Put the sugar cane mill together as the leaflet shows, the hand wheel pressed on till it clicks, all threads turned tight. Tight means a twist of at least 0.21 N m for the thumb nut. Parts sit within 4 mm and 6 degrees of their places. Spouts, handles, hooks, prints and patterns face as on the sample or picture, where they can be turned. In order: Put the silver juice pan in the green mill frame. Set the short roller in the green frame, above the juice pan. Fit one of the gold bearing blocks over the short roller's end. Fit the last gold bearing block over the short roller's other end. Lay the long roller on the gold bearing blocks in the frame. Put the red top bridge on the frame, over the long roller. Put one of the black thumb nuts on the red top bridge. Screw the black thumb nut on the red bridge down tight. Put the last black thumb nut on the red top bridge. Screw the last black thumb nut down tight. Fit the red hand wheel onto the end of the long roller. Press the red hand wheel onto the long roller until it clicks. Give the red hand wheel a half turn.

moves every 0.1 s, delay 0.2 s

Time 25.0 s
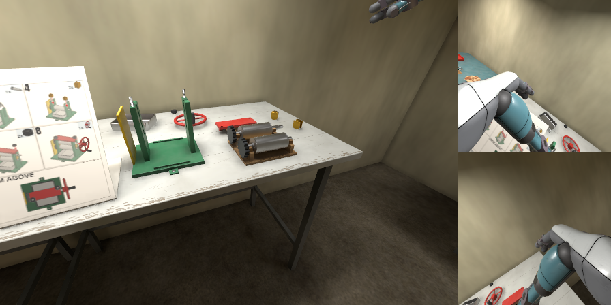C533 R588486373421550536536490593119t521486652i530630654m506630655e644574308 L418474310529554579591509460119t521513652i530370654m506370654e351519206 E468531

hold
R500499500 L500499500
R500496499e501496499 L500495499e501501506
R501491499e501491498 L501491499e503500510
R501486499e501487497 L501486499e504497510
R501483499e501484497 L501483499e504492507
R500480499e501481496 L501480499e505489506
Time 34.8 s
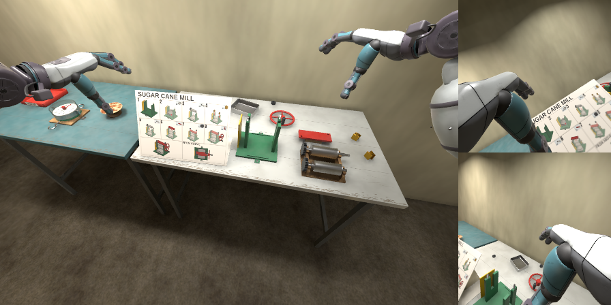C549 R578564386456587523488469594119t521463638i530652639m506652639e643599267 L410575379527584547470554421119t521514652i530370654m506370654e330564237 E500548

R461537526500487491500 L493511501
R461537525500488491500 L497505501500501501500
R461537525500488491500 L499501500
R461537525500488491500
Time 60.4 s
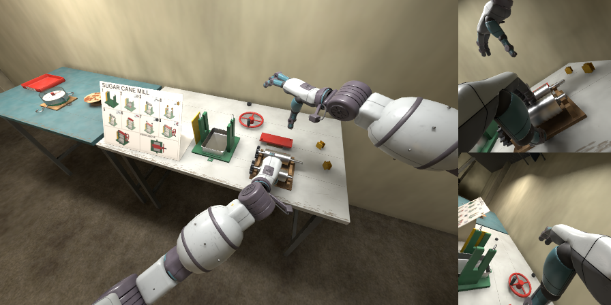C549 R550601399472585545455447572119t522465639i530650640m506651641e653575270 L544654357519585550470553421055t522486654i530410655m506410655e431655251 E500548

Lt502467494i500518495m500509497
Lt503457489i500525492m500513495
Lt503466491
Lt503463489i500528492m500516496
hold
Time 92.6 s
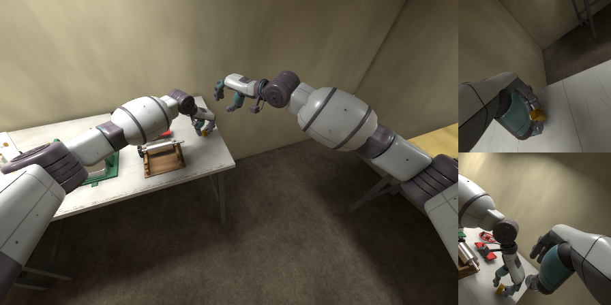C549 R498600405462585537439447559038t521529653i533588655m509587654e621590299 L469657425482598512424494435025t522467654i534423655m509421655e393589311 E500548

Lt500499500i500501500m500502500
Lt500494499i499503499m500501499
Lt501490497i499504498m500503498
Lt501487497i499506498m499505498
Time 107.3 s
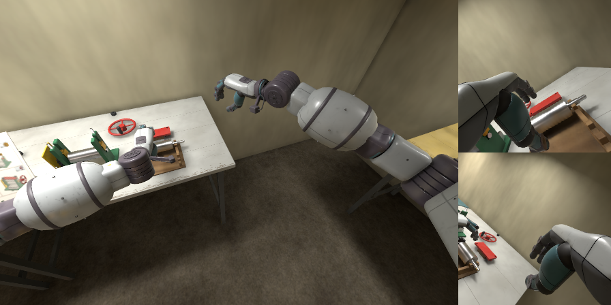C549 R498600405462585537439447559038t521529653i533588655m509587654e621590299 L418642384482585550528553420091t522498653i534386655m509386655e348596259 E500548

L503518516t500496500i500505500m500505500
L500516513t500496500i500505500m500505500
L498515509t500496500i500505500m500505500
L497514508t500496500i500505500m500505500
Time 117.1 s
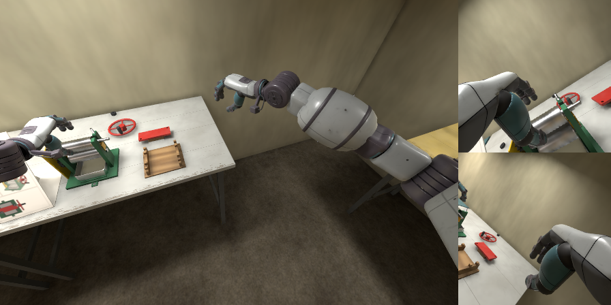C549 R498600405462585537439447559038t521529653i533588655m509587654e621590299 L354614367484586548527551418079t521490654i534390655m509391655e326539220 E500548

L534480542491499497500i500493500m500493500e506545543
L536487545491499496500i500498500m500498500e512550554
L538493547490500496500i500502500e517548561
L539506545489500496500e523546564
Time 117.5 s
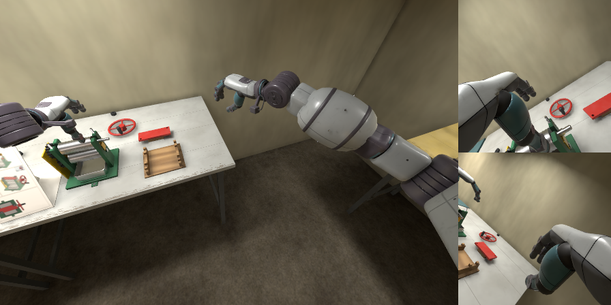C549 R498601405462585537439447559038t521529653i533588655m509587654e622590299 L366605379487591539529541414103t521503654i534378655m509379655e327550230 E500548

L535517543490500497500e526540560
L532528539491499498500e528535554
L528536535492499498500e528531547
L526541533492499497500e529527542
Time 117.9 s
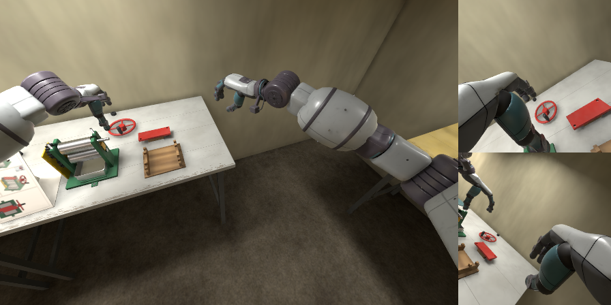C550 R498600405462585537439447559038t521529653i533588655m509587654e621590299 L381608396492597525531526409102t521503654i534381655m509380655e336568254 E500548

L524543531492500497500
L524542531492500497500
L523542529492499498500
L520537525494499498500
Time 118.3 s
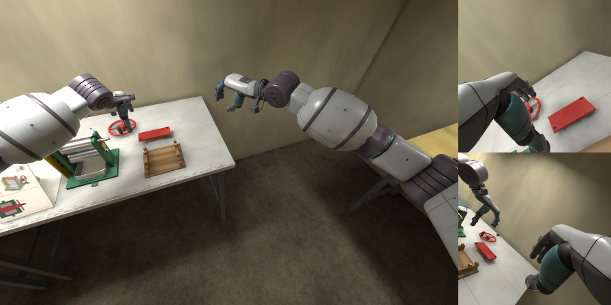C549 R498600405462585537439447559038t521529653i533588655m509587654e621590299 L392624409496599512532513406102t521503654i534381655m509380655e348580272 E500548

L516529520495499498500
L510520514497500499500
L506512509498500499500
hold
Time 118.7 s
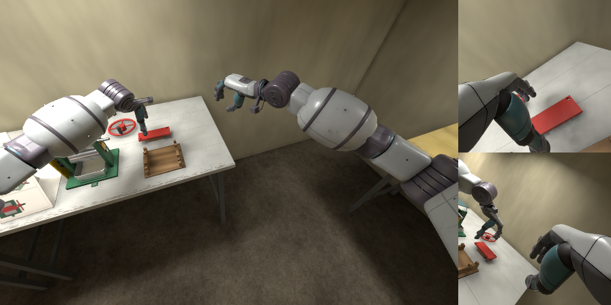C550 R498601405462585537439447559038t521529653i533588655m509587654e621590299 L401639418499600502533502406102t521503654i534381655m509380655e362588286 E500548

hold
hold
L500500500
hold
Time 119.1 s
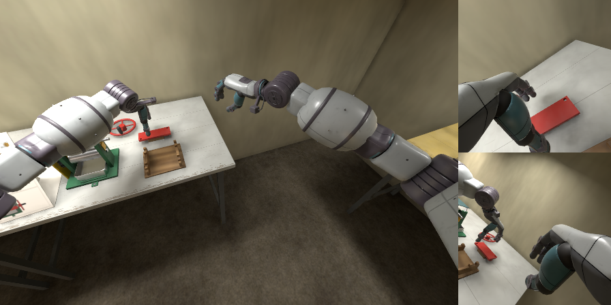C549 R498601405462585537439447559038t521529653i533588655m509587654e621590299 L401641420500600501533501406102t521503654i534381655m509380655e363589288 E500548

hold
hold
L499501501
L498502501
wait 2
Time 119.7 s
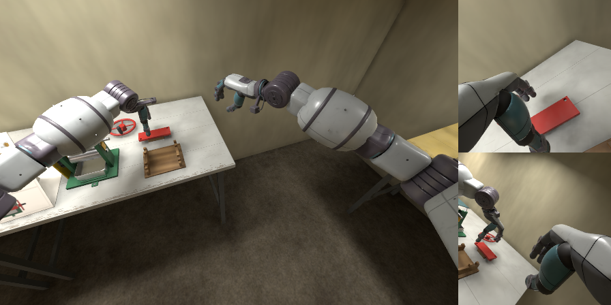C549 R498601405462585537439447559038t521529653i533588655m509587654e621590299 L401641420500600501533501406102t521503654i534381655m509380655e363589288 E500548

hold
L502503501t500501500i500501500m500501500
L503508502t500497500i500504500m500504500e502500503
L506515504i500504500
L507520506i500504500m500504500
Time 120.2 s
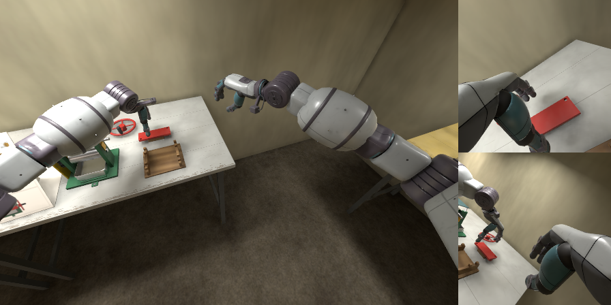C549 R498601405462585537439447559038t521529653i533588655m509587654e621590299 L401642420500600501533501406102t521504654i534381655m509381655e364589288 E500548

L508523506t500498500i500504500m500505500
L505522505t500498500i500504500
L503518503t500498500i500504500m500505500
L501516501t500498500i500504500m500505500
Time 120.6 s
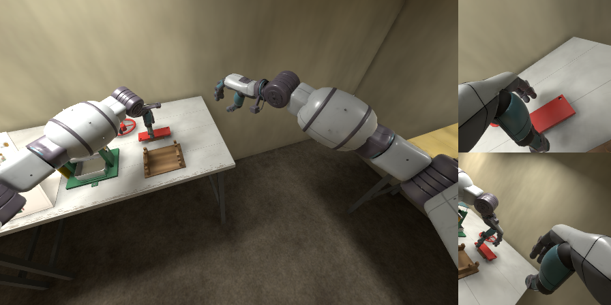C549 R498601405462585537439447559038t521529653i533588655m509587654e621590299 L404649422500600501533501406094t522500654i534386655m509385655e366591290 E500548

L501513500t500498500i500504500m500505500
L500510500i500504500m500505500
L500506500t500498500i500504500m500505500
Li500504500m500505500
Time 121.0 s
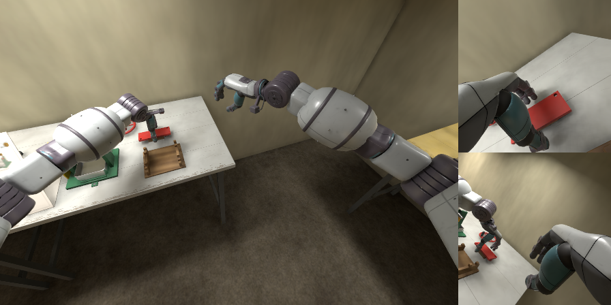C549 R498600405462585537439447559038t521529653i533588655m509587654e621590299 L405655423500600501533501406085t522497654i533391655m509392655e368594290 E500548

Lt500498500i500505500m500505500
Li500505500m500505500
Lt500498500i500505500m500505500
Li500505500m500505500
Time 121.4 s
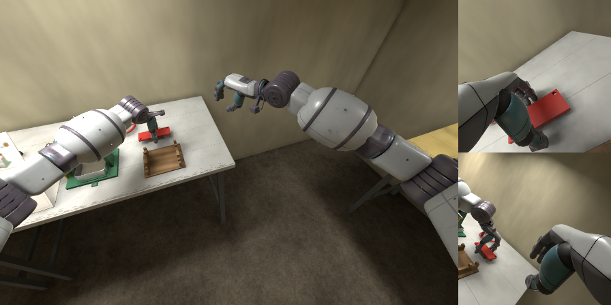C549 R498600405462585537439447559038t521529653i533588655m509587654e621590299 L405657423500600501533501406078t522495654i533396655m509398655e369595290 E500548

Lt500498500i500505500m500506500
Li500505500m500506500
Lt500497500i500505500m500500499
Lt500497499i501500500
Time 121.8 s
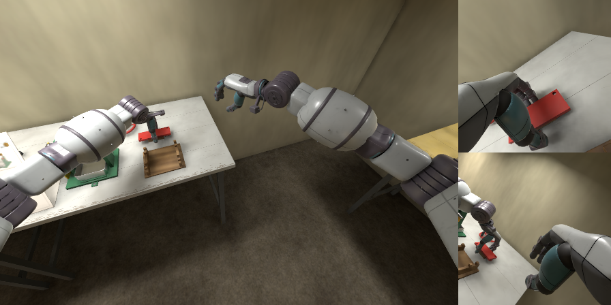C549 R498601405462585537439447559038t521529653i533588655m509587654e621590299 L405657423500600501533501406068t522493654i533404655m509404655e369595290 E500548

Li500499500
Lt499496500
Lt499494500
Lt500493500
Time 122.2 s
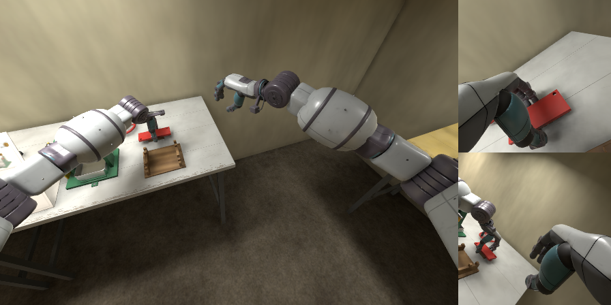C549 R498600405462585537439447559038t521529653i533588655m509587654e621590299 L405657423500600501533501406065t522489653i534404655m509403654e369595290 E500548

Lt500494500
Lt500495500
Lt500495500
Lt500495500
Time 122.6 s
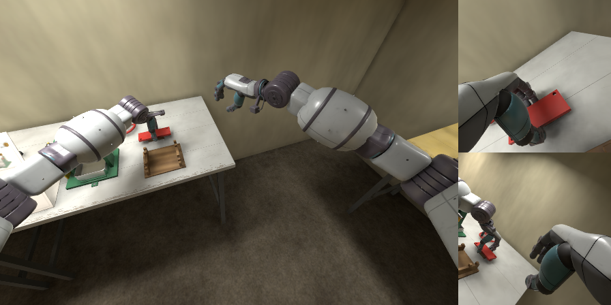C549 R498600405462585537439447559038t521529653i533588655m509587654e621590299 L405657423500600501533501406058t522483653i534404655m509403654e369595290 E500548

Lt500493500i500504500m500503500
Lt501478496i499512498m500510498
Lt503464491i498519496m500517496
Lt503461489i498521496m499518495
Lt504459488i498523495m499520494
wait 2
L500495500
L500489500
L498477500
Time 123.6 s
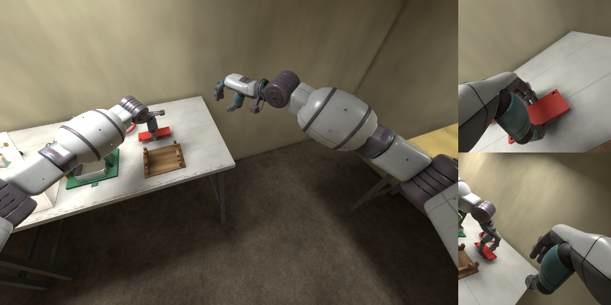C549 R498600405462585537439447559038t521529653i533588655m509587654e621590299 L405657423500600501533501406051t521477653i533406655m509405654e369595290 E500548

L495465498e490484499
L487455493e483480495
L478453488e478479489
L469455484500499500500e474479484
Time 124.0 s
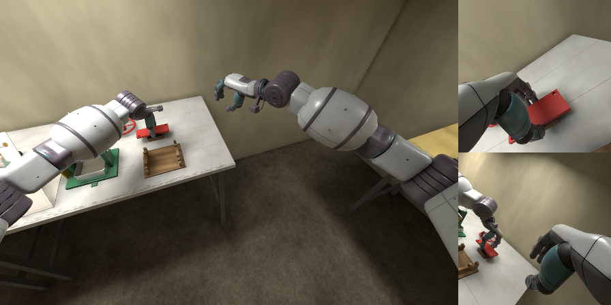C550 R498600405462585537439447559038t521529653i533588655m509587654e622590299 L403648422500600501533501406051t522477653i533406655m509406654e365590289 E500548

L464456482e473478481
L462456481e474477479
L462456481e476477479
L462456482e477476479
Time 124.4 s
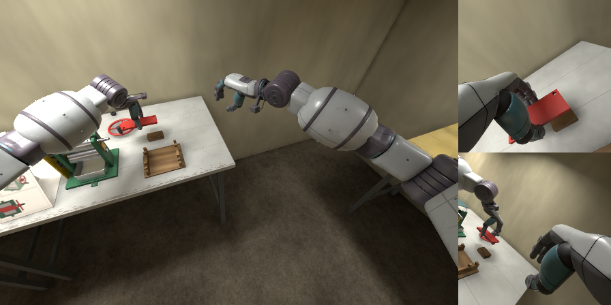C550 R498600405462585537439447559038t521529653i533588655m509587654e622590299 L393633417499600502534502406051t522477653i533406655m509406654e357583283 E500548

L462458481
L462459478
L463459475
L464465467
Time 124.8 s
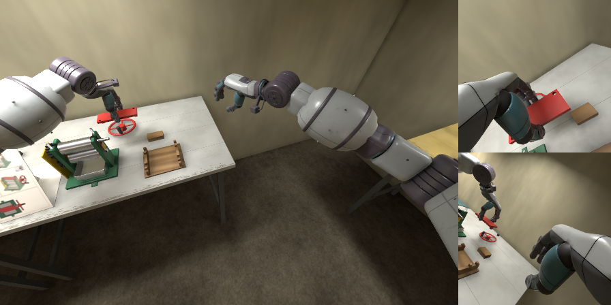C550 R498601405462585537439447559038t521529653i533588655m509587654e622590299 L377616410499600502534502406051t522477653i533406655m509406654e348575275 E500548

L466472460
L469480453
L473487450
L477496451
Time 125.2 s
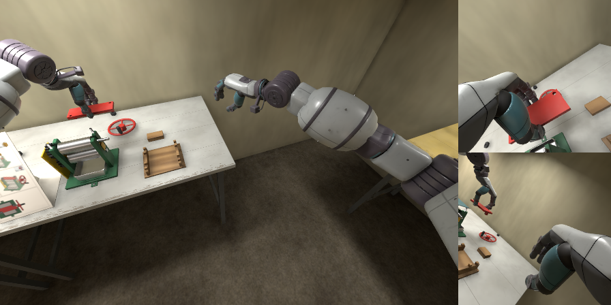C550 R498600405462585537439447559038t521529653i533588655m509587654e622590299 L363603397499600502534502406051t522477653i533406655m509406654e338566261 E500548

L481504457
L487515469
L492523481
L497522492
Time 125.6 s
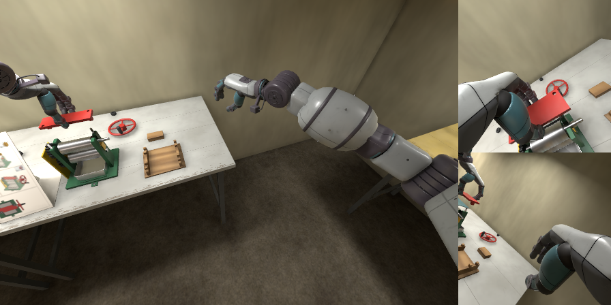C549 R498600405462585537439447559038t521529653i533588655m509587654e622590299 L353601379499600502534502406051t522477653i533406655m509406654e330556242 E500548

L499514498
L500505500
hold
hold
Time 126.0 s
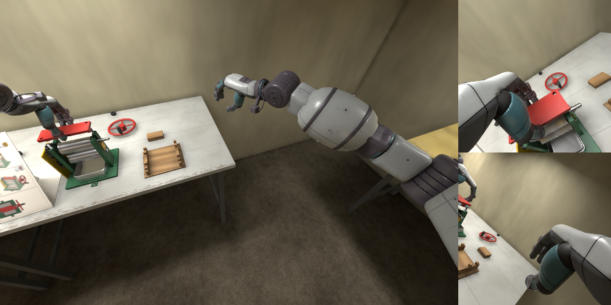C550 R498600405462585537439447559038t521529653i533588655m509587654e622590299 L351610374499600502534502406051t522477653i533406655m509406654e329553236 E500548

hold
hold
hold
L500500500500501500500
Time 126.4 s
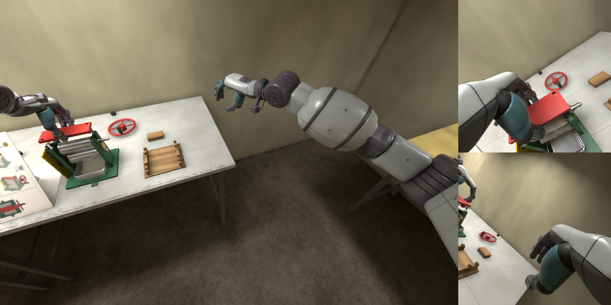C550 R498600405462585537439447559038t521529653i533588655m509587654e622590299 L350610374499600502534502406051t522477653i533406655m509406654e329554236 E500548

L500502500
L500503500499501500500
L500503500
L500504500
L500506500
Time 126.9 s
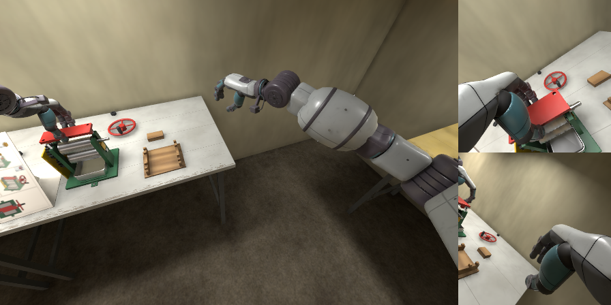C550 R498600405462585537439447559038t521529653i533588655m509587654e622590299 L350612374500600501533501406051t522477653i533406655m509406654e329554237 E500548

L500504500
L500501500
L501500499
L502501498
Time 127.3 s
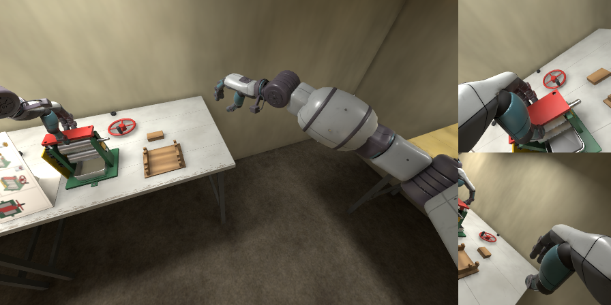C550 R498600405462585537439447559038t521529653i533588655m509587654e622590299 L350615374499600500533501406051t522477653i533406655m509406654e329555237 E500548

L501503499
L500505500
L500508500e500499501
L501509500
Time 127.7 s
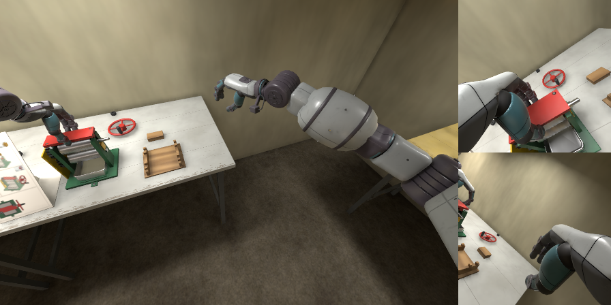C550 R498600405462585537439447559038t521529653i533588655m509587654e622590299 L350616374500600501533501406051t522477653i533406655m509406654e329555236 E500548

L500504500
hold
hold
hold
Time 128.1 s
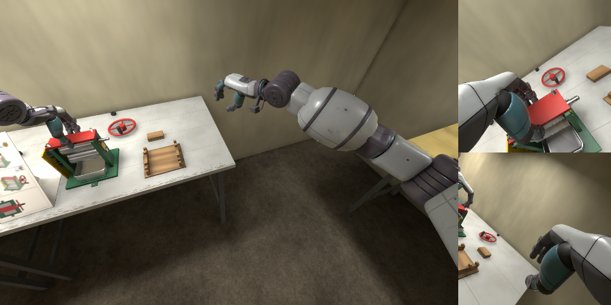C550 R498600405462585537439447559038t521529653i533588655m509587654e622590299 L350620374500600501533501406051t522477653i533406655m509406654e329555237 E500548

R499503501499499499500t500499500i500501500m500501500 L501502499t502469492i499517497m499515496
R497507503498498497500t500495500i500504500m500505500 Lt500489498i500506499m500505499
R494514507497495495500t500492500i500508500m500508500 Lt500501500i500499500m501500500
R491521510496493492500t500490500i500510500m500510500 L500501500m500499500
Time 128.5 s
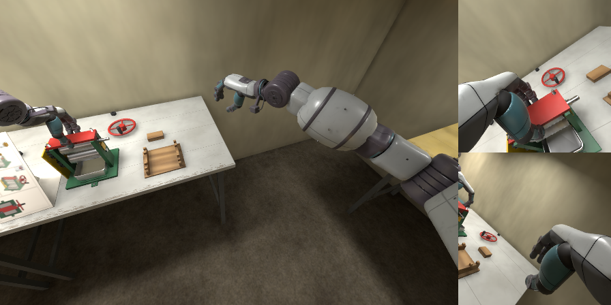C549 R498601405463586536438448559039t521528653i533588655m509588654e621590299 L350620374499600501533501406052t521478653i533406655m509406654e329555237 E500548

R489528514494491489500t500489500i500511500m500511500 Li500499500
R486533516492489487500t500491500i500508500m500509500 L500499500t500501500m500499500
R486536518491488486500m500505500 L500495500t500502500i500497500m500497500
R485537518491487486500 L500490500t500507500i500493500m500493500
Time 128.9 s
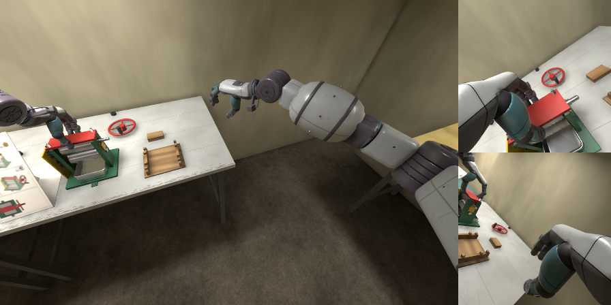C549 R495611409470592526427460556063t521517653i534600655m509600654e616585305 L350620374499600501533501406056t521480653i534404655m509404654e329555237 E500548

R485537517492488485500 L500479500t500509500i500490500m500490500
R485536516492488486500 L501471498501501500500t500506500i500494500m500494500
R487531514493490487500 L503471494503504500500t500502500i500499500m500498500
R489526512494492490500 L506478489505508499500i500502500m500502500
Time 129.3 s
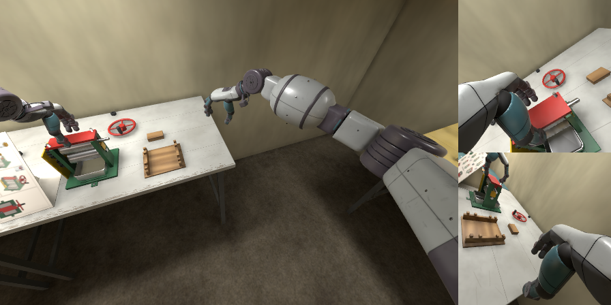C550 R490626415485598510412483545070t521513653i534603655m509603654e600582316 L351614374499600501533501406071t521487653i534395655m509395654e329554237 E500548

R492518508497494493500 L511487483507512499500i500502500
R496510504498496495500e481494507 L513491479509514498500
R499503502e492494504 L516494475510516498500
Re498496501 L517495474511517498500
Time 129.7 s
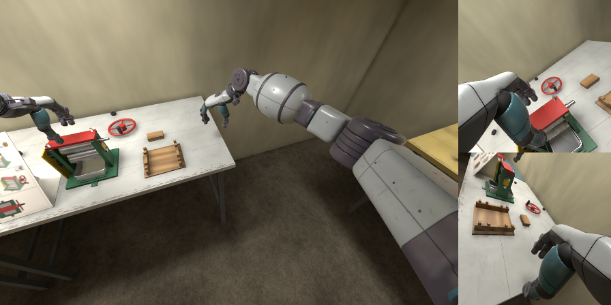C550 R486636419497600501407497535070t521513653i534603655m509603654e583581323 L354607369500600508521508403071t521488653i534396655m509396654e327547230 E500548

L517496473511518498500
L516496474511518497500
L516496475510517497500
L515497477510516497500
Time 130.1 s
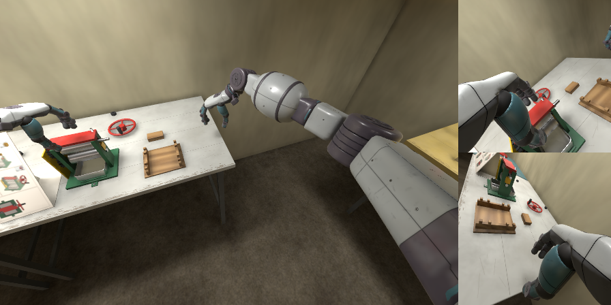C549 R486636420498600500406498535070t521513653i534603655m509603654e580579325 L361604359506597524495524403071t521488653i534396655m509396654e327530213 E500548

L512498481508514498500e503485483
L509498486507510499500e502497486
L508499489505508499500e500509486
L507499489504508499500e500513486
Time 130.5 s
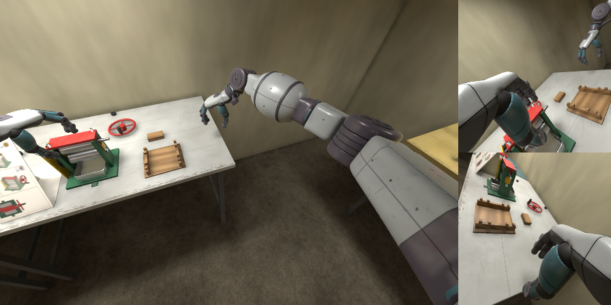C549 R486636420498600501406498535070t521513653i534603655m509603654e580579325 L366603352513594533479535409071t521488653i534396655m509396654e328523207 E500548

L506497490505508498500
L506499489505508499500
L508498489505508499500
L508498489504508499500
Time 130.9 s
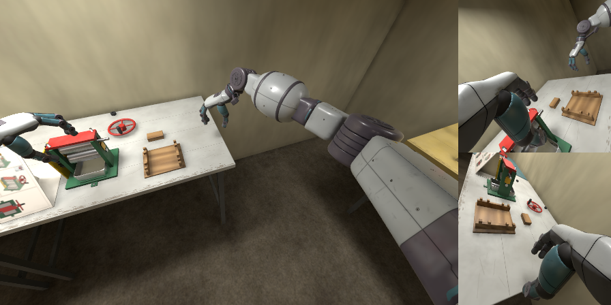C549 R486636419498600500406498535070t521513653i534603655m509603654e580579324 L369602347518591537470541414071t521488653i534396655m509396654e328527201 E500548

L508499489505508499500
L508499488506509499500
L509498487506510499500
L507498489505509499500
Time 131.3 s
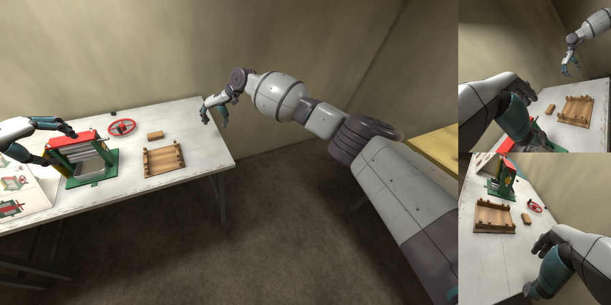C549 R486636419498600500406498535070t521513653i534603655m509603654e580579324 L372601342524587542460548422071t521488653i534396655m509396654e328537193 E500548

L506498492504506499500
L503499496502503499500
hold
hold
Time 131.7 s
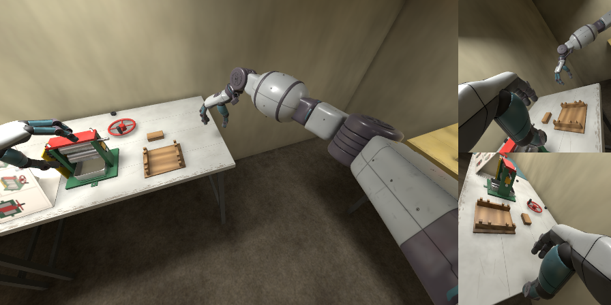C549 R486636419498600501406498535070t521513653i534603655m509603654e581579324 L375600339529585545454553429071t521488653i534396655m509396654e329542189 E500548

hold
hold
L500500500
hold
L500501499
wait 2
